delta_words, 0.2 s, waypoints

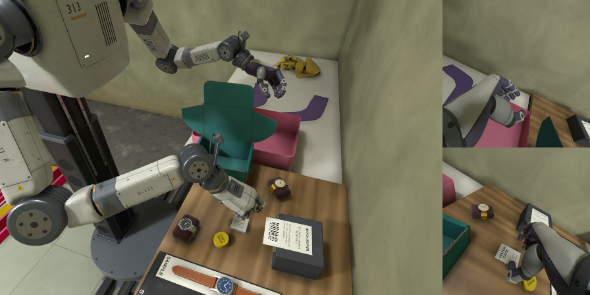R 61 583 407, 6 98 16, 95 0 -31, 34, tips 15 14 112, 15 81 113, 6 43 74, -10 40 65, -22 39 58. L 183 420 750, 24 58 -78, -96 0 -29, 34, tips 15 -22 124, 21 -71 126, 4 -71 125, -12 -72 122, -27 -73 109. Base. Camera 1443, 0 66 75, 100 -1 0

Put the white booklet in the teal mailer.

R right 1 up 9 near 2 tipaway 0 open 2t500499501i500501500m500500500r500500501l500500500 L right 0 open 1t500500500r500500500l500500500 B500500500
